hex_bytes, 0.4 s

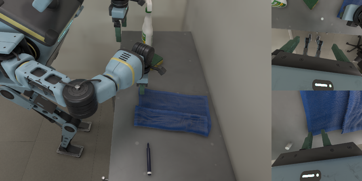R 34 716 648, 1 100 0, -5 0 -100, 30. L -59 515 807, 0 100 0, -15 0 -99, 110. Camera 753, 0 75 66, 100 -1 0

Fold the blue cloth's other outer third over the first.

80578582D800800800BA8800800800800800800000
